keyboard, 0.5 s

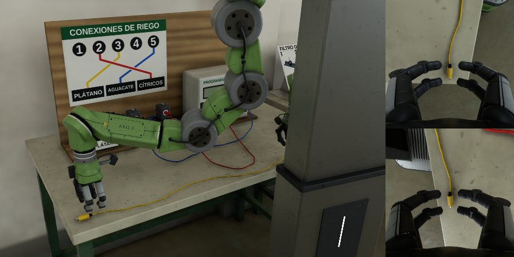R 375 660 1330, 0 100 0, -48 0 88, 28, tips 18 -22 130, 18 22 131, -18 22 131, -18 -22 130. L -286 662 955, 0 100 0, 52 0 -86, 28, tips 18 22 131, 18 -22 131, -18 -22 131, -18 22 130. Base. Camera 704, 0 40 92, 100 -1 0

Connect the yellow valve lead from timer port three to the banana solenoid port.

R> a1 f9 w1 x1 L> f8
